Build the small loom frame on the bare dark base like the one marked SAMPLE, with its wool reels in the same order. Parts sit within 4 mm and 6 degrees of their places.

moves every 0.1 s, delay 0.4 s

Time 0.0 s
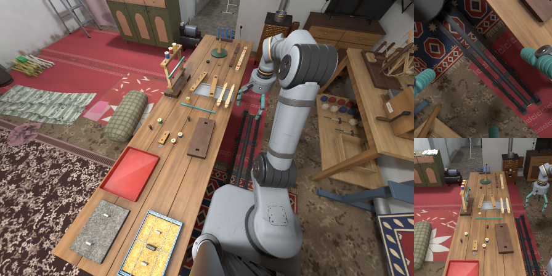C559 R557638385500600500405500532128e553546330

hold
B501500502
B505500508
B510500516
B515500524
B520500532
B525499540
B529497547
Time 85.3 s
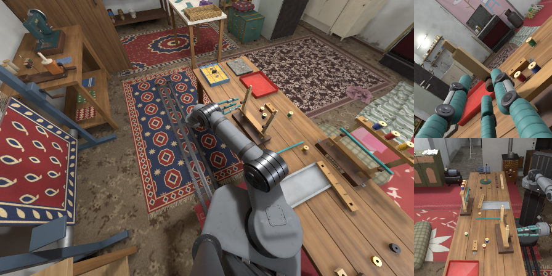C559 R544658415588506548547511412035e501611350

R524461469492502513500e542438468
R528465469492502513500
R534470470492501514500
R537475470492501514500
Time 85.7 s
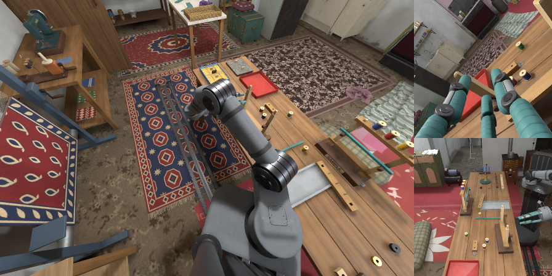C559 R548639403585525547546511412035e507578342

R542481471492501514500
R544487472491501514500
R547494473491501515500
R548500475492501515500
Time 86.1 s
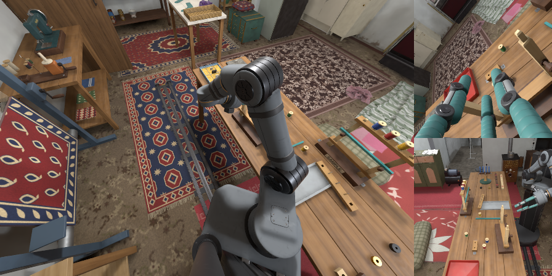C559 R560624390577547542543509410035e527553326

R548506477492501514500
R547512478492501514500
R545519480492500514500
R544524482492500514500
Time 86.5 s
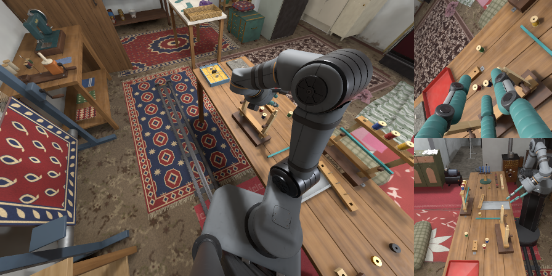C559 R579620378565568535541507409035e552540310

R542530485492500514500
R538534487493500513500
R535539489493500512500
R531542491494500512500
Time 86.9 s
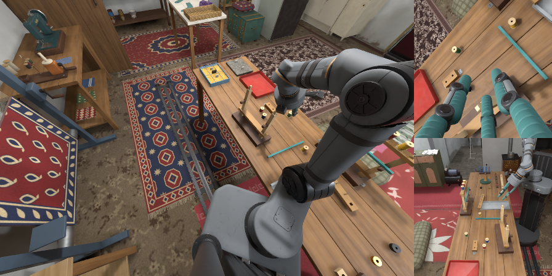C559 R599626368549583526540505408035e569537298

R527545493494500512500
R524548494494500511500
R519550496495499511500
R515552497495499510500
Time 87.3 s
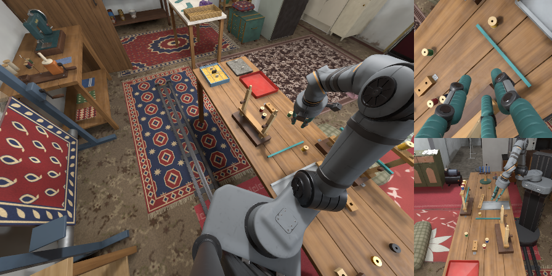C559 R615642363532594516538503408035e581540302

R512552499495500509500
R509552501496500509500
R505550501497500508500
R503546501497500505500
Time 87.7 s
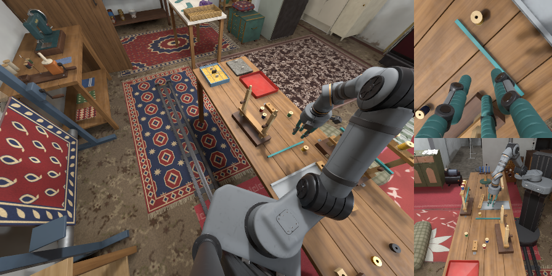C559 R625663361515599507538501408035e596549313

R501535502498499503500
R499523502500499502500
R500511501
R500503500
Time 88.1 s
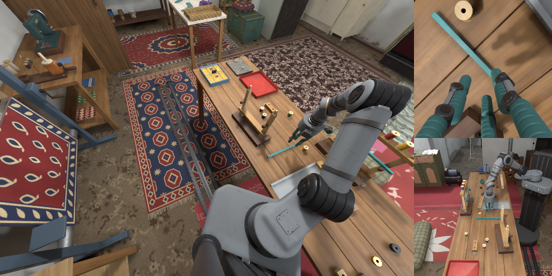C559 R628685360502600501538500407035e607565324

hold
hold
R500500500
hold
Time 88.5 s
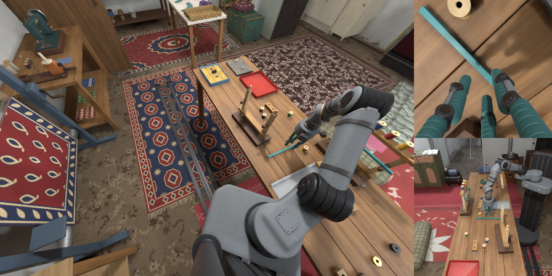C559 R629694361500600500538500408035e611574329

R500505500
R498514501
R498521502
R499525501
R500523500
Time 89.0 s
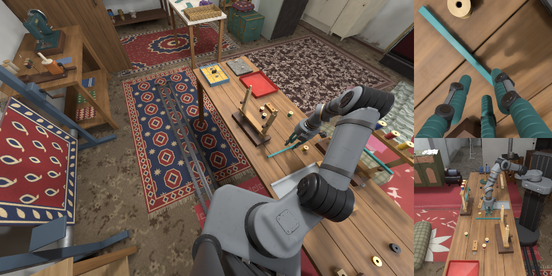C559 R629694361500600500538500408035e611574329

R500518500500500500500
R500511500
hold
hold
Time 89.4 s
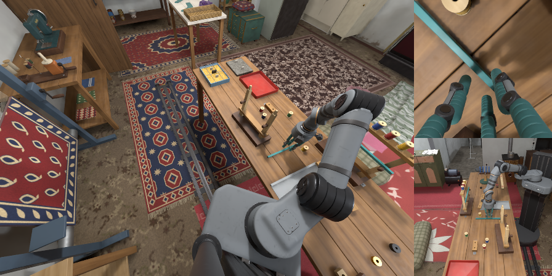C559 R628702362500600500538500408035e612580332

hold
R500500500500500500476
hold
hold
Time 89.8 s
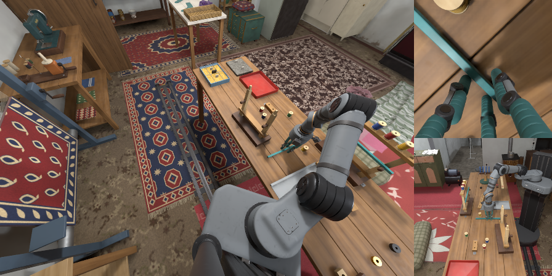C559 R628707361500600500538500408035e613584333

hold
hold
hold
hold
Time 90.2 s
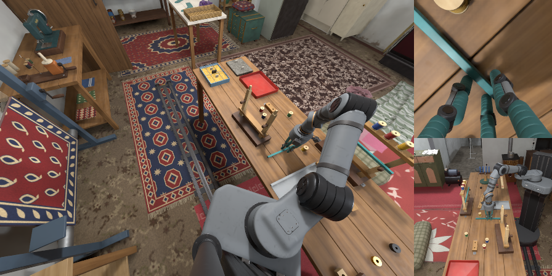C559 R628707362500600500538500408028e613584333

hold
R500496500
R500490500
R500484500
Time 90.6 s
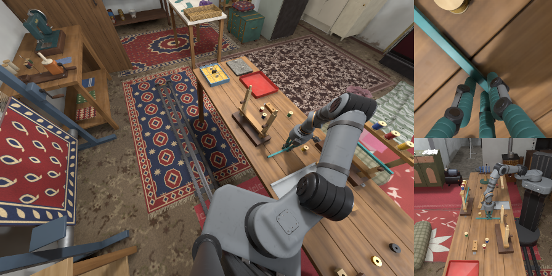C559 R628707362500600500538500408020e613584333

R500479500
R499479500
R500484500
R500490500
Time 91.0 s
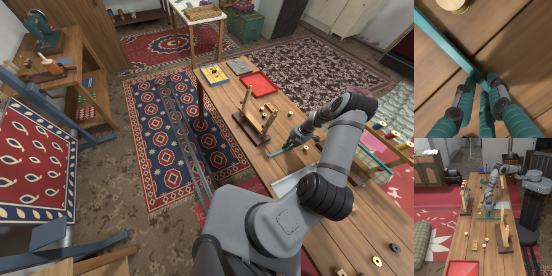C559 R628705362500600500538500408019e612582333

hold
hold
hold
hold
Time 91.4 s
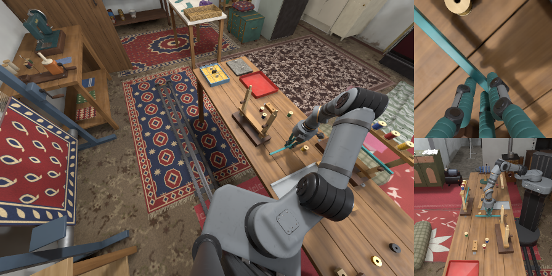C559 R628697362500600500538500408019e611576331

R500489500500501500500
R499477500500502500500
R497464500500504500500
R495456501500506500500
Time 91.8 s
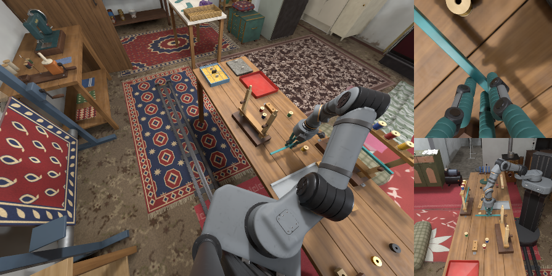C559 R628696362500600500538500408019e611575330

R493451502499508500500
R491449503499509500500
R488449504499510501500
R485450504499511501500
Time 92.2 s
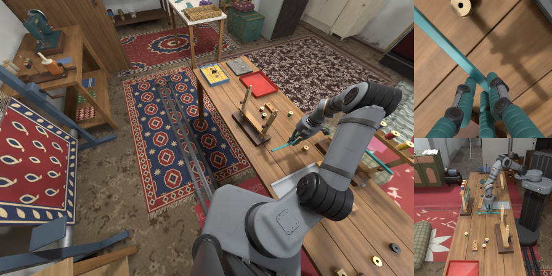C559 R627685362500600500534500406019e609569327

R481451505499512500500
R478452506499513500500
R474455508499513500500
R471458510499514501500
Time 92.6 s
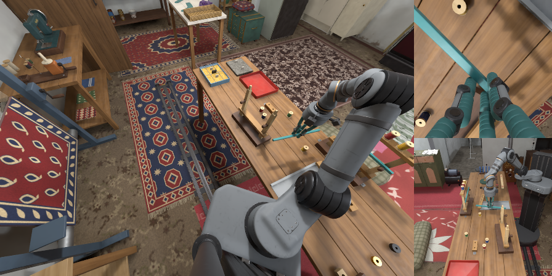C559 R623663363500600500521500402019e603556320

R467461511500514501500
R464463512500515500500
R460468514499516500500e479496504
R457473516499517500500
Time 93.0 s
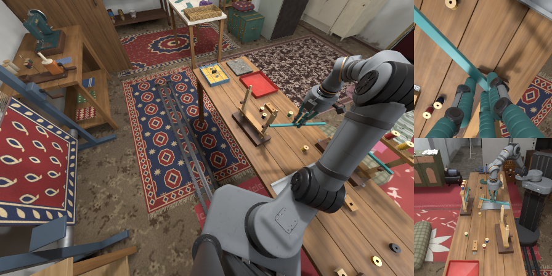C559 R613643366500600500502500400019e594548316

R455480518499517501500
R454485520500518501500
R456493521500518500500
R458500521500519500500
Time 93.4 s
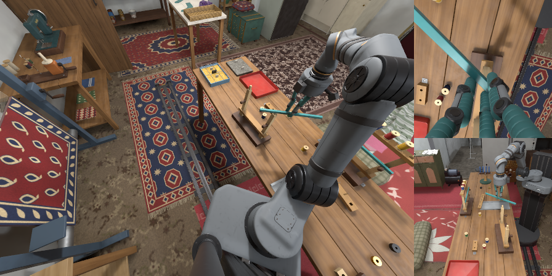C559 R598627372500600500479500402019e584544315

R463508522500519500500
R468515522500518500500
R474523523501518501500
R481529523501519501500
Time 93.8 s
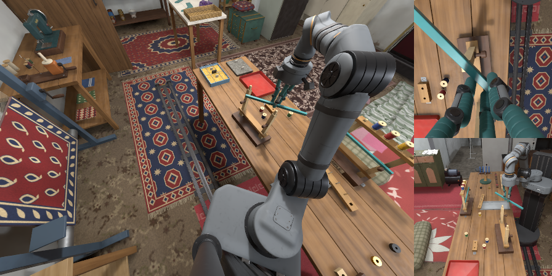C559 R578622380500600499453499412019e574545321

R491535522501519500500
R500541522501518500500
R508542520501515500500
R514539517501512500500
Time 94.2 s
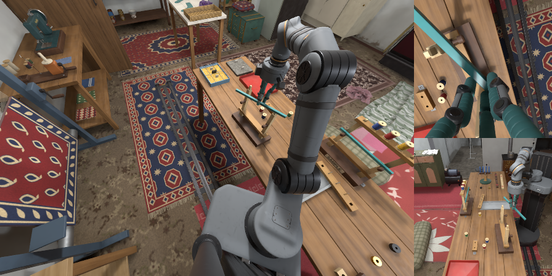C559 R565630390499600498431499428019e566549331

R515531513501509500500
R512521508501505500500
R507510504
R503503501
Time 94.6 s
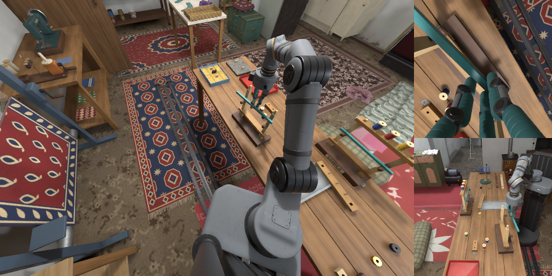C559 R565647398500600498415499448019e564558341

R501500500501500500500
hold
hold
R504507502
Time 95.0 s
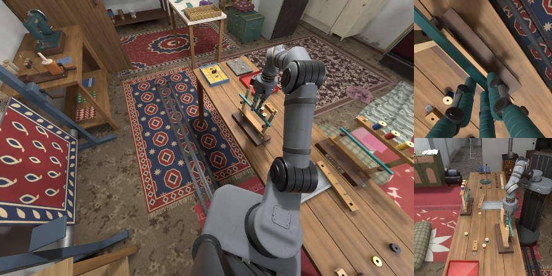C559 R569655401499600499412499453019e566564346

R508513503500500501500
R508514503
R505512502
R501510501
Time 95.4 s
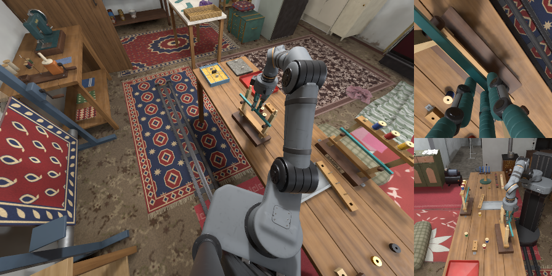C559 R570655402499600500412499453019e567564346

R500508500
R500505500
hold
hold
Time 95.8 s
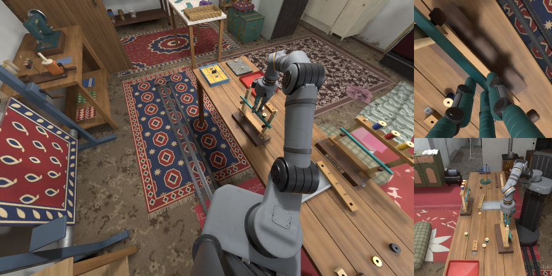C559 R572661403498600499412498453019e569567348

R500500500500500500520
hold
hold
hold
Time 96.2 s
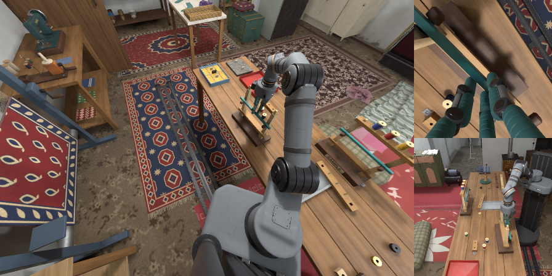C559 R572663403498600499411498454019e569568348

hold
hold
R500499500
R500493500
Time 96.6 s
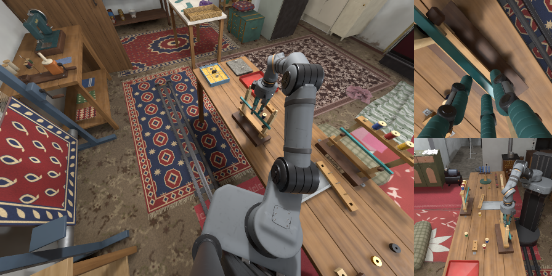C559 R572663403498600499411498454036e569568348

R500486500
R500481500
R500479500
R500482500
R500487500
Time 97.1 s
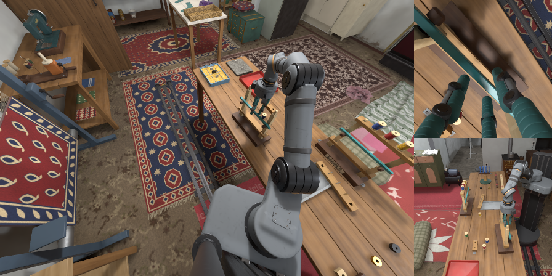C559 R572662402498600499411498454039e569567348

R500493500
hold
hold
hold
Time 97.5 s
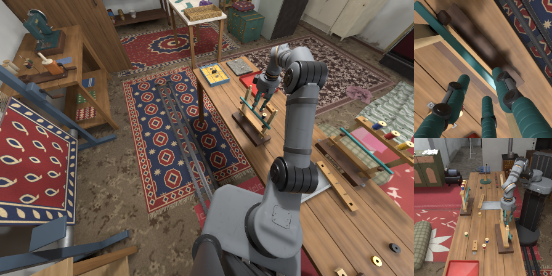C559 R572653403498600500411498453039e568564346

B501501497
B505504490
B509508480
B513512469
R500501501 B517517458
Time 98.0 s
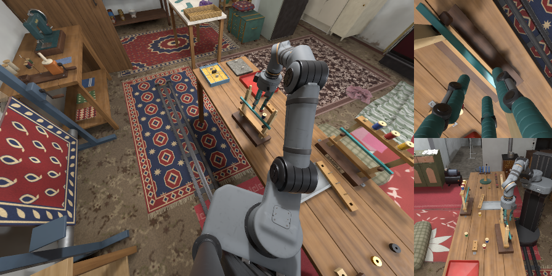C559 R572652403498600499411498454039e568564346

B521522449
B524526441
B526530434
B527534429
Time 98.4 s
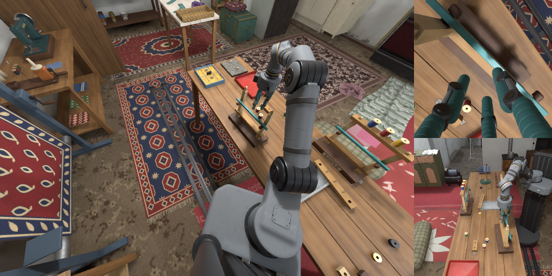C559 R572652403498600500411498454039e568564346

B527539425
B525542421
B523544420
B521544422
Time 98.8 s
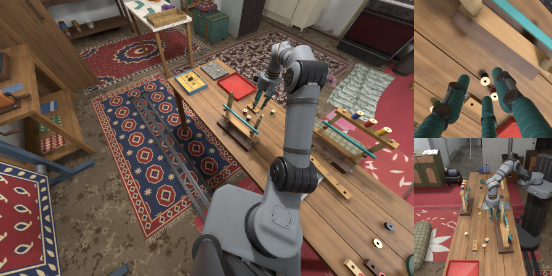C559 R572652403498600500411498454039e568564346

B518544424
B513542427
B510540431
B507536438
